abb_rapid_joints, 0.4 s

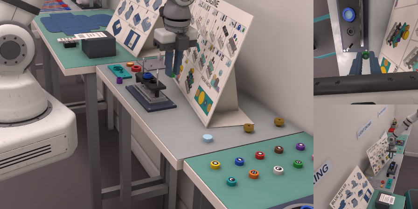R joints 11 21 122 9 37 83, 486 -58 107, 2 9 -100, 98 -18 0, 15. Torso joints 471. Base. Camera -191 -827 481, 57 70 -42, 78 -62 2
MoveAbsJ [10.6,20.6,122.4,9.1,37.4,82.6], vmax, fine, tool0;
g_MoveTo 15.0;
Set_torso [471.2];
Set_base [0.0,0.0,0.0];

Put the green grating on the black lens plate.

MoveAbsJ [2.8,19.6,127.1,7.7,32.7,95.0], vmax, fine, tool0;
g_MoveTo 12.2;
